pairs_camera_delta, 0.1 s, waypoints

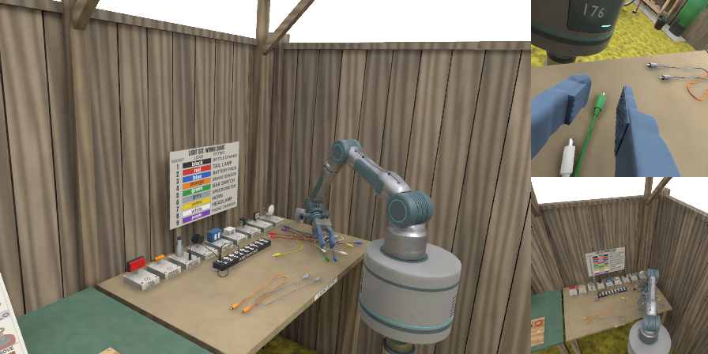R 264 305 1838, 11 64 -76, -96 -15 -26, 34. Base. Camera 1619, 5 -97 -23

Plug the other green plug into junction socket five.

position x=+0 y=+14 z=-3 rotation rx=-4.3 ry=+1.6 rz=-2.3 | base forward=+0 left=-1 turn_left=+0.0
